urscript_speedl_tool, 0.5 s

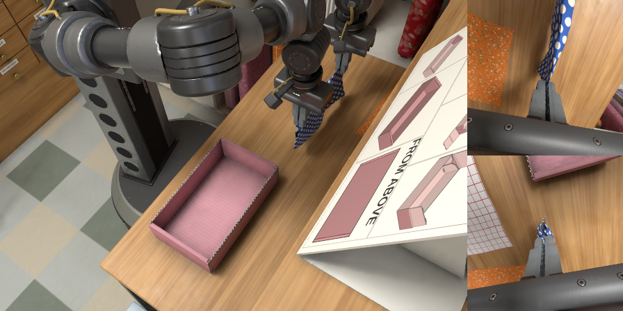R 88 752 595, 0 100 0, -82 0 58, 3. L 199 753 751, 0 100 0, -82 0 57, 3. Base. Camera 887, -6 83 56, 100 8 0

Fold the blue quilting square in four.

speedl(in_tool([0.000, 0.000, 0.000, 0.00, 0.00, 0.00]), a=5) # right
rq_move(253) # right
speedl(in_tool([0.000, 0.000, 0.000, 0.00, 0.00, 0.00]), a=5) # left
rq_move(252) # left
set_base([0.000, 0.000, 0.000])
